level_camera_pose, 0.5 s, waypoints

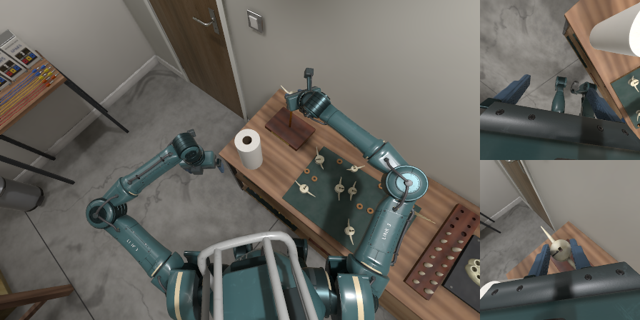R 98 736 546, -21 67 71, 96 1 28, 39. L -238 780 279, 0 100 0, 100 0 -3, 110. Base. Camera 1032, -13 92 37, 99 14 0
R525684386479567571596501528039 L441695320500600500600500497110 B500500500

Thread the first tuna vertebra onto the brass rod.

R525688389479566572596500528034
